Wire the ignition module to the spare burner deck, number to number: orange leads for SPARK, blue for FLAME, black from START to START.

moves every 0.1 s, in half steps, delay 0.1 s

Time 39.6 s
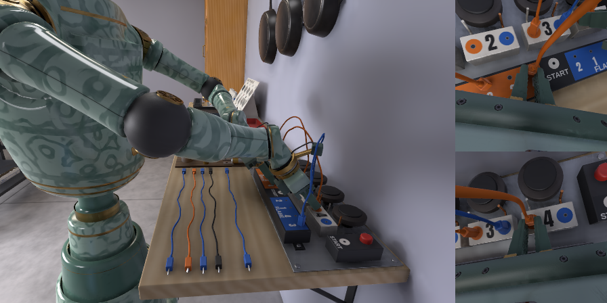C520 R562588391564577506510499401012e480524338 L541589423559576474459500409012e489529504

R500502500 L498502501
R500498500 L498498501
L498496501
hold
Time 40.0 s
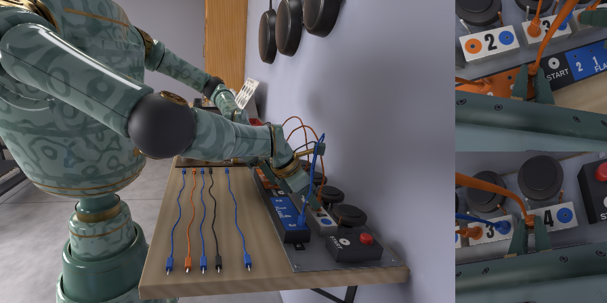C520 R562588391562579506510499401012e480523337 L541589423557578474459500409012e489528505

hold
hold
L498498501
hold
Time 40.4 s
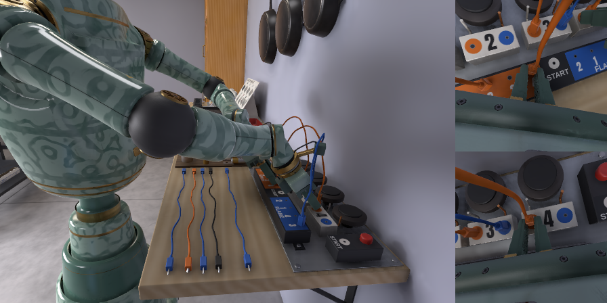C520 R562588391561579506511499401012e480523338 L541589423556579475459500409012e489528504

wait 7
R500498500502500499510 L498498501500500500510
R500498500502500499509 L498498501500500500509
R497498499500500500500
hold
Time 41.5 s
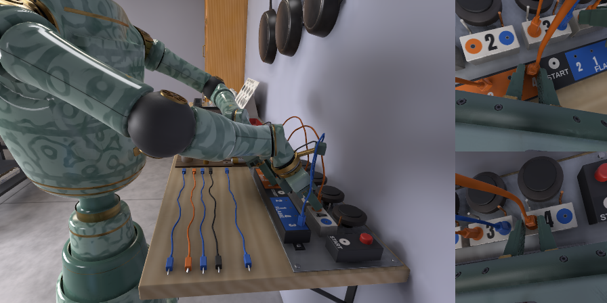C520 R562587391562579506511500401021e480523337 L541589423556579474459500409021e489528505

R493492499 L497498499
R481472499 L492490502
R467448498 L484480504
R451428495 L474474507
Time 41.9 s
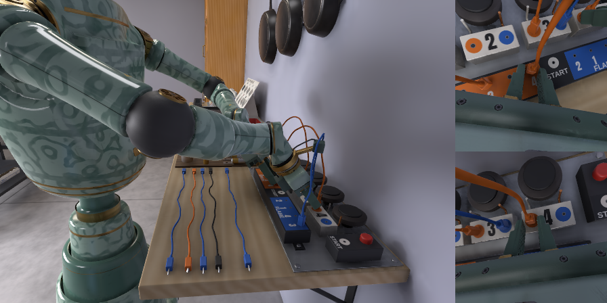C520 R560585391561579506511500401021e480522335 L540589423556579475459500409021e489527505

R442416493 L466472509503500501500
R438410491e492456447 L459472513506502503500
R440410490 L455472518511506508500
R443418488 L451476520518512513500
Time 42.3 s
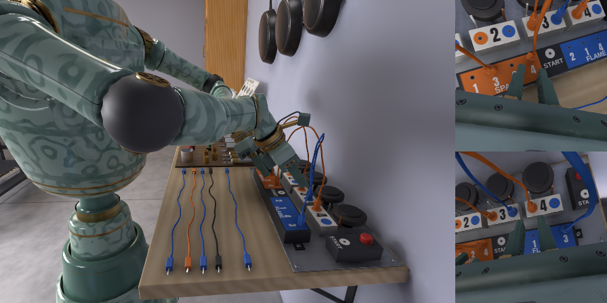C520 R549568390562578506511500401021e478515324 L534583425555580476458501409021e489526509

R448430488 L451480522526516518500
R453442485498500501500 L453484523529516520500
R456450483496498502500 L457488526529518520500e519460492
R461458478492494507500 L458490527528518521500
